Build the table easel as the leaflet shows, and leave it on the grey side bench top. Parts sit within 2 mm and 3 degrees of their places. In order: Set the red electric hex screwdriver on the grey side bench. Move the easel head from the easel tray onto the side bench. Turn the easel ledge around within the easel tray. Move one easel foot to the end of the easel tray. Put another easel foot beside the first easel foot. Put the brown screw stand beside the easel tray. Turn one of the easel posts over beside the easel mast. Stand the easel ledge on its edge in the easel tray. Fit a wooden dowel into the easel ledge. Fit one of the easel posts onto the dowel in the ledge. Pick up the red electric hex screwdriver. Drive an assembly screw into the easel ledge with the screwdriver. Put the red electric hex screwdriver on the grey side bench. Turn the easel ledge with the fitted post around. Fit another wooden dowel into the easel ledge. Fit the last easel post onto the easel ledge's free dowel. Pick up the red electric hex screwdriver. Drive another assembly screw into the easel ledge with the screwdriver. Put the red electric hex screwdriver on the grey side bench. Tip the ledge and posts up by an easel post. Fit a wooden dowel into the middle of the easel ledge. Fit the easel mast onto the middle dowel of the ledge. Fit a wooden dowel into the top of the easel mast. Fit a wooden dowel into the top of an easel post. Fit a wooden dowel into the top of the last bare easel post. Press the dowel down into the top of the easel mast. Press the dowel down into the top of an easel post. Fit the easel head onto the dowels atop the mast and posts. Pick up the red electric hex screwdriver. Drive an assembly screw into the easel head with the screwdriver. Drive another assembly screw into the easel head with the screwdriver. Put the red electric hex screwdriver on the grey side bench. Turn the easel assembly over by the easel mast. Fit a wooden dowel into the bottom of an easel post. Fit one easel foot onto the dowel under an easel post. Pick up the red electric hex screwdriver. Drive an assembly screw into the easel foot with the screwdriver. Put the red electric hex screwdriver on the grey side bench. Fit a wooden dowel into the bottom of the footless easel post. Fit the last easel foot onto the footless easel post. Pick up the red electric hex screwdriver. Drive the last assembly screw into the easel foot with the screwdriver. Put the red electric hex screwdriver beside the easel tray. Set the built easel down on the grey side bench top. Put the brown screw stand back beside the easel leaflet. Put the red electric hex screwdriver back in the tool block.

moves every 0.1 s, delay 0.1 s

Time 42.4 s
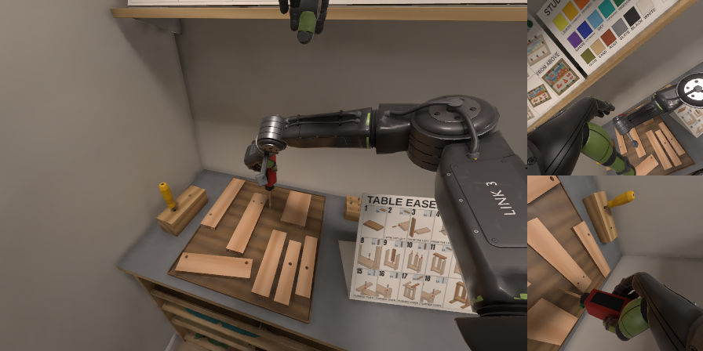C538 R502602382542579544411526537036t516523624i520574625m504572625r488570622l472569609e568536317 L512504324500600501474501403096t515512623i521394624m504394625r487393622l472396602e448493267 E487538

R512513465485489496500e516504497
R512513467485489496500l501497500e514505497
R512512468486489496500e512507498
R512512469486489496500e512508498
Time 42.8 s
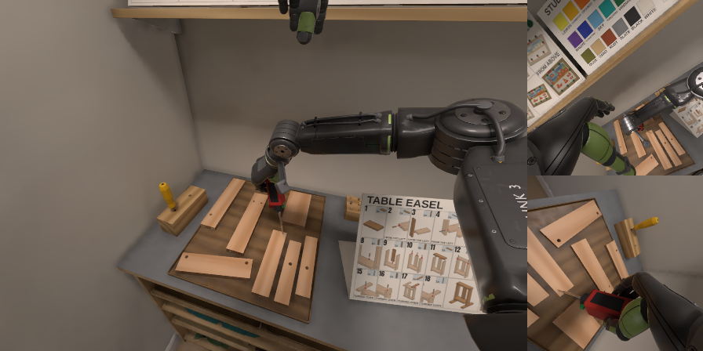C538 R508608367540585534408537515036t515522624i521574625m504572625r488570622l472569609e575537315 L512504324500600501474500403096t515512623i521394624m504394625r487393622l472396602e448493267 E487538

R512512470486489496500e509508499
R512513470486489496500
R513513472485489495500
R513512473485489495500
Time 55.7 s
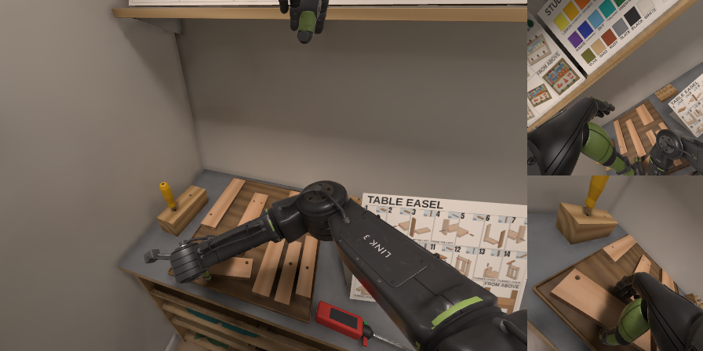C538 R460652335501600502511498599071t515504624i521589626m504589625r488590621l473592608e528577316 L512504325500600501474501403096t515512623i521394624m504394625r487393622l472396602e449494267 E487538

R500508499
R500504499
R500502498
hold
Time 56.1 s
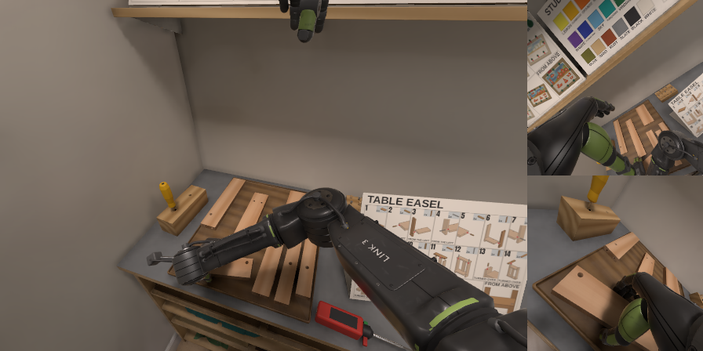C538 R460654335500600502511498599071t515504624i521589626m504589625r488590621l473592608e528578316 L513503324500600501474501404096t515512623i521394624m504394625r487393622l472396602e449493267 E487538

R500502499t500506501i500496500m500495500r500495500l500493501
Rl500492501
Rt501506500i500496500m500495500r500495500l500493501
Rt501504500i500496500m500495500r500495500l500495500
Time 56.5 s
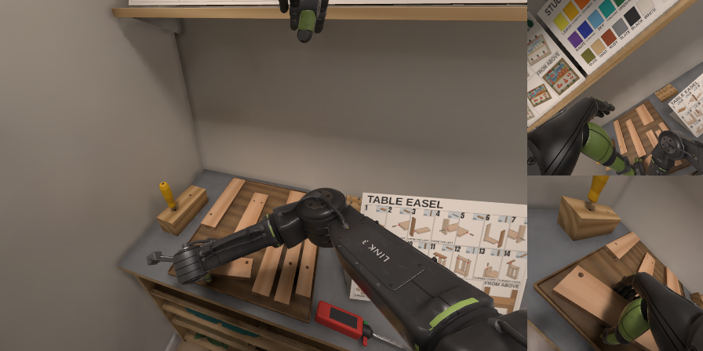C538 R459654335500600502511498599065t514505624i521586626m504585625r488585621l473584609e528578316 L512503325500600501474501403096t515512623i521394624m504394625r487393622l472396602e449494268 E487538

Rt501504500i500496500m500495500r500495500l500495500
Rt501506500i500496500m500500499r500495500
Ri500495500m500501500r500495500l499496500
Ri500495500r499500500l499495500
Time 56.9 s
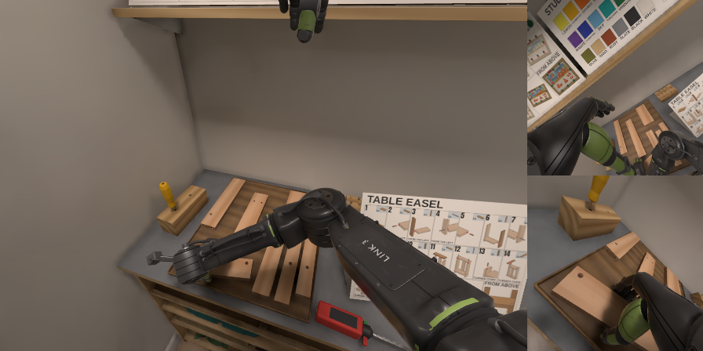C538 R459654335500600502511498599061t514505624i521580626m504583625r488580622l473579609e528578316 L512503325500600501474501403096t515512623i521394624m504394625r487393622l472396602e449494268 E487538

Rt501507500i500495500r500501500l500495500
Rt501502501i500499500r500499500l500499500
Rt502521499i500490499m500495499l500502500
Rt503540493i500481496m500489498r500495499l500503500
Rt505554484i499474493m500486497r500493499
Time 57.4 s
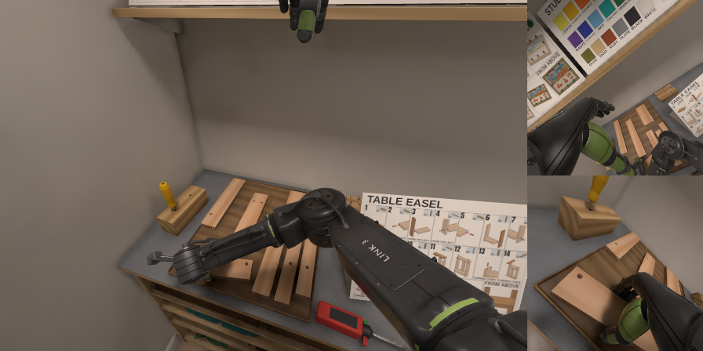C538 R459654335500600501511499599056t514507624i521578626m504580625r487579622l472576609e528578316 L512503325500600501474501403096t515512623i521394624m504394625r487393622l472396602e449494268 E487538

Ri499473493m500490498
Rt506554482i499470491m501487497r501493499l500497500
Rr501493499
Rt505553482l500497500
R501500500
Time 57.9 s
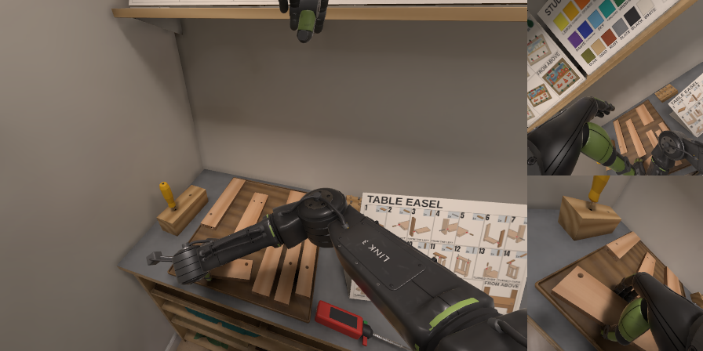C538 R459654335500600501511499599053t514509625i520578626m504578625r488578621l473574609e528578316 L512503325500600501474501403096t515512623i521394624m504394625r487393622l472396602e449494268 E487538

R501492500
R501481499501500500500
R500470496501498500500
R501465491501495500500e507478507
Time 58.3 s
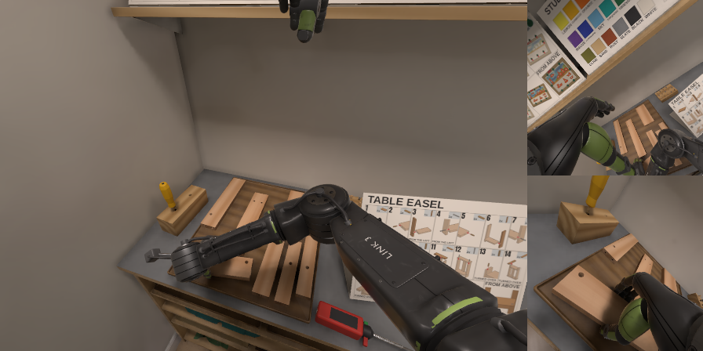C538 R460647334500600502510498599053t515510625i520578626m504578625r488578621l473574609e530575317 L513504325500600501474500403096t515512623i521394624m504394625r487393622l472396602e449493267 E487538

R503462483500491500500e511474508
R505461477500487500500
R505464477500486499500
R504467479500487499500
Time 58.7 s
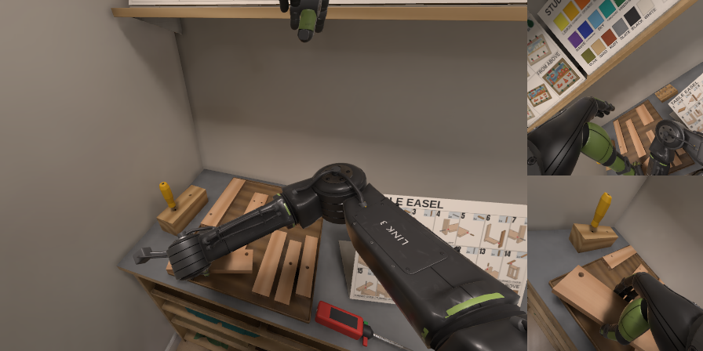C538 R461631326500600503493497600053t515510625i520578626m504578625r488578621l473574609e535564320 L513503324500600501474501404096t515512623i521394624m504394625r487393622l472396602e449493267 E487538

R503474482499490500500
R502481487499492500500
R501488492500495500500e504491501
R500492495500497500500e500492500
